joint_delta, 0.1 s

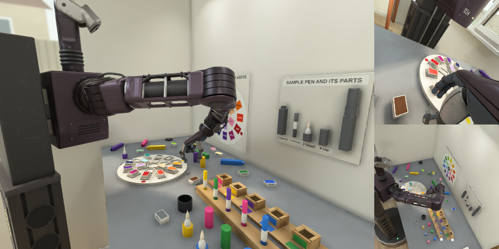R joints 104 64 -125 103 130 -76 -99, 350 -246 72, -11 -6 -99, -57 82 2, 36, tips 13 15 104, 20 64 105, 5 64 105, -8 34 56, -18 33 50. Torso joints 618. Base. Camera -186 -688 349, 74 64 -19, 65 -76 -1

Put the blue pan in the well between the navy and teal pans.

R495540512446512511501501t500500500i500500500m500500500r500500500l500500500 B500500500
